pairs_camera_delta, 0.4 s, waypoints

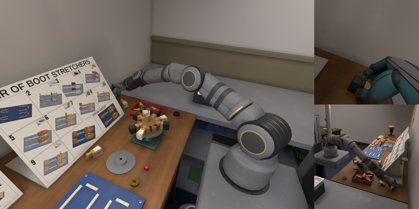R -243 -39 915, -45 80 40, -68 -60 43, 13, tips 13 26 104, 20 52 105, 5 52 105. Base. Camera 486, 6 -85 -53

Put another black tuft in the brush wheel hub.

position x=+0 y=-9 z=-6 grip=-12 thumb thumb_x=+1 thumb_y=+14 thumb_z=-5 index index_x=-1 index_y=-6 index_z=-2 middle middle_x=+0 middle_y=-7 middle_z=-3 | base forward=+0 left=+0 turn_left=+0.0
